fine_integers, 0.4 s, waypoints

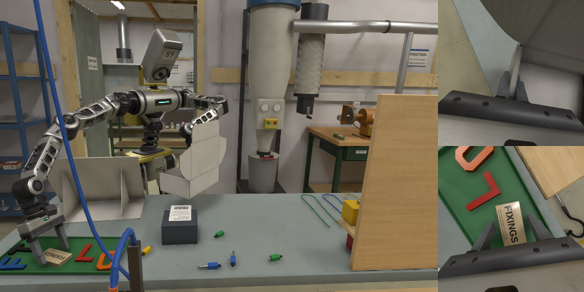R 342 -694 28, 34 7 -94, 30 -95 4, 70. L 472 -84 144, 57 3 -82, 5 -100 0, 9. Base. Camera 1138 -992 550, -54 80 -25, 83 56 2
34215,-69406,2769,-30416,-4828,-5535,6969,47200,-8436,14353,-29784,-773,-9355,912,0,0,0

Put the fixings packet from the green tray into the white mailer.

34161,-69373,2016,-30435,-4818,-5477,6969,47171,-8404,14413,-29800,-791,-9382,0,2,4,2
